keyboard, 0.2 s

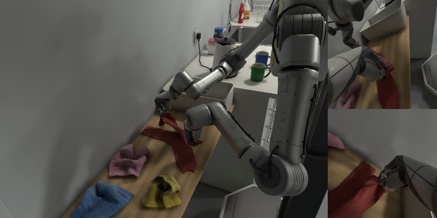R -45 728 1087, 0 100 0, -90 0 45, 0, tips 19 49 132, 23 62 136, 6 58 134, -11 55 131. L 91 729 864, 0 100 0, 15 0 -99, 0, tips 18 -49 132, 30 -59 136, 6 -58 136, -11 -52 132. Camera 818, -3 54 84, 100 6 0

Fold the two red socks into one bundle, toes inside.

R> a3 f6 L> a4 f6 w2
